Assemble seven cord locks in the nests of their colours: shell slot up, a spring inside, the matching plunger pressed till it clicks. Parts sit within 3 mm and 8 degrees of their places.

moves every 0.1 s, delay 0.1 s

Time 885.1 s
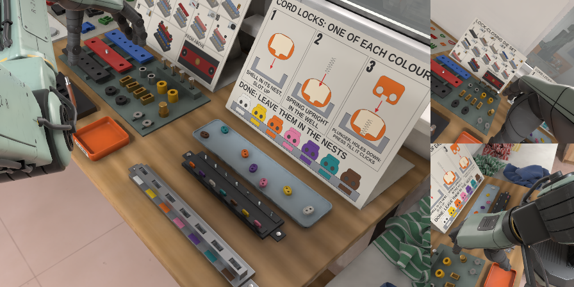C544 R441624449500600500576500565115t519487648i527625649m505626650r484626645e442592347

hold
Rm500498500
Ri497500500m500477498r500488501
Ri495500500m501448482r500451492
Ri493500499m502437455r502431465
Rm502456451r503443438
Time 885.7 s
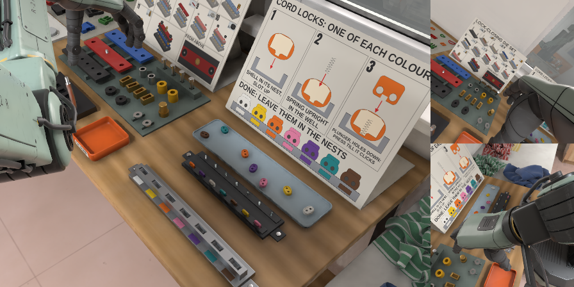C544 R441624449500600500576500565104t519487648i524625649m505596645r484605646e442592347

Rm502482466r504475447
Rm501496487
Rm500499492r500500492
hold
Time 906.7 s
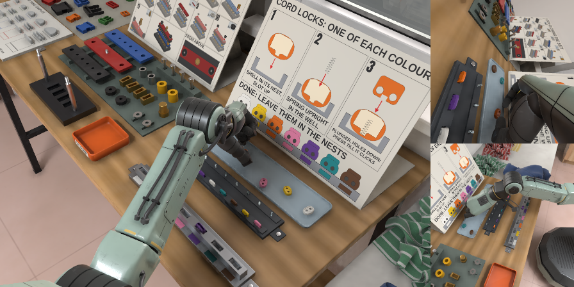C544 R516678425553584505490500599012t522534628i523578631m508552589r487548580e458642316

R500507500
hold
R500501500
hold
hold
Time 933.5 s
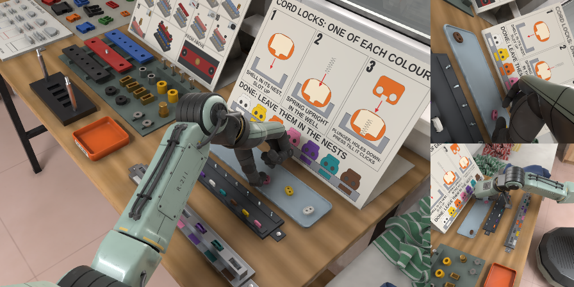C544 R527675405539589478549500587012t522534629i523578630m508552589r487548579e458642315

R499503498497475493500
R500507499499483495500
R501506500500491497500
R500502500
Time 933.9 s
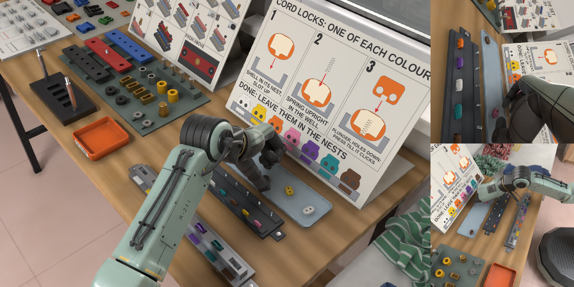C544 R527677405553584490518500598012t522534629i523578630m508552589r487548579e457646307

hold
hold
R499504500
R498507500500499500500
R498508500
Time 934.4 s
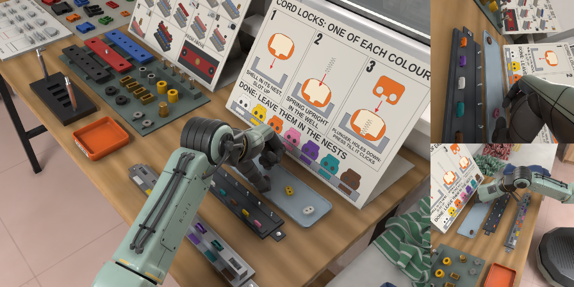C544 R527677405554584491517500599012t522534629i523578630m508552589r487548579e457647306

R499507500
hold
hold
hold
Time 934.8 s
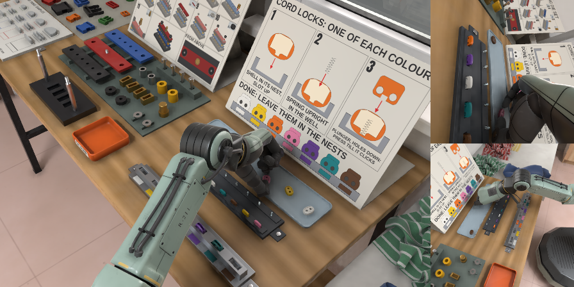C544 R527680406554584492516500599012t522534629i523578630m508552589r487548579e456647305

Rt500504500i500497501
Rt500505500i500496501
Ri500495500
Ri501495500
Rt500497500i500499500
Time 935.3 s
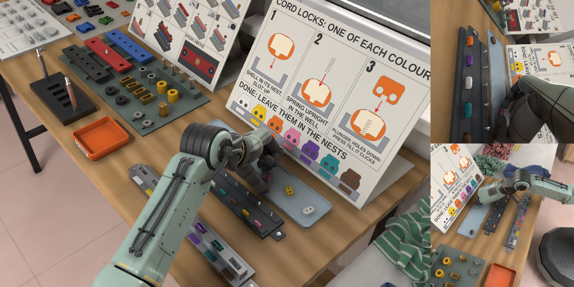C544 R527679406554584492516500599006t522538629i524574631m508552589r487548579e456647305

Rt501499499i500499499m500500499r500500499
Rm500500497r500500497
Rt500501499i500498499
Rm500500497r500501497
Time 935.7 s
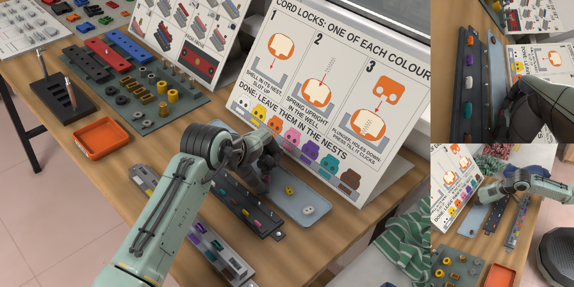C544 R527680406554584492516500599006t522537628i524573630m508552587r487548577e456647305

Rt500501500i500498500m500500497
hold
R500496500r500500499
R500488499500501501500
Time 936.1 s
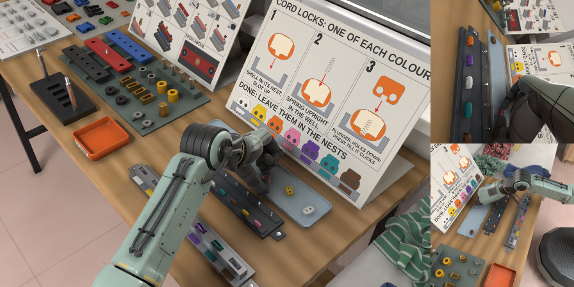C544 R527679405554584491516500599006t522537628i524573630m508552584r487549575e456647305

R497483498501507505500t500502499
R492485495503516511500
R488490492505523515500
R487493491506526517500
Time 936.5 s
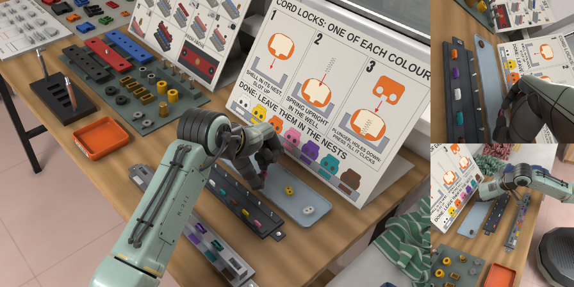C544 R525674404545588488527499596006t522537628i524573630m508552584r487549574e457646307

R486495490508527516500
R486495489510527515500
R486496488511527514500
R486496488512527513500
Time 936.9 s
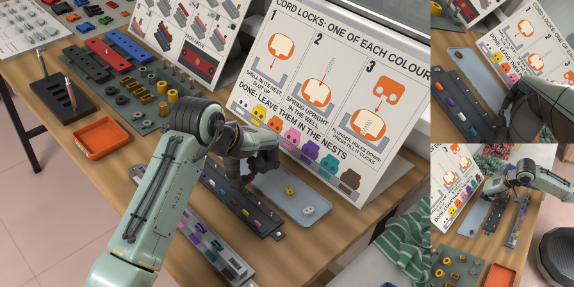C544 R516672399514598489567499574006t522537628i524573630m508552584r487549574e456646308

R485497487513526512500
R484497487515526510500
R484497487516527508500
R483497486516526507500
